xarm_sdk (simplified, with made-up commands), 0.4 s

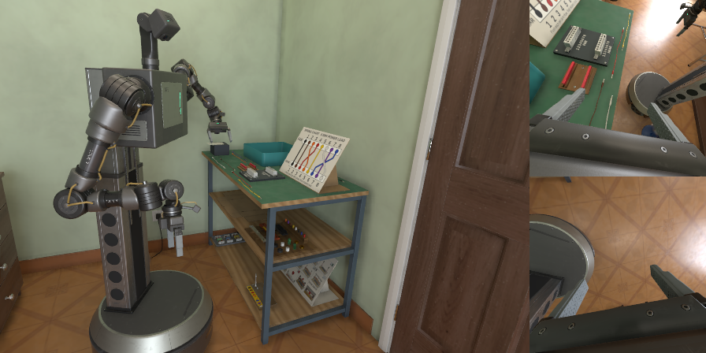R 224 -274 703, 11 -19 -98, 56 -80 22, 110. L 198 587 942, 35 -61 -71, -87 -50 0, 110. Base. Camera 592 -1206 1265, -6 96 -28, 100 8 5
right.set_servo_cartesian([224.2, -273.5, 703.3, 167.4, 1.2, 34.8])
right.set_gripper_position(850)
left.set_servo_cartesian([197.9, 586.8, 942.3, -179.8, -44.9, -60.1])
left.set_gripper_position(850)
base.move(0.0, 0.0, 0.0)

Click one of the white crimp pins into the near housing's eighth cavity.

right.set_servo_cartesian([225.0, -273.9, 702.2, 167.3, 1.2, 34.9])
left.set_servo_cartesian([199.3, 588.1, 921.5, -179.9, -44.9, -60.1])
left.set_gripper_position(657)
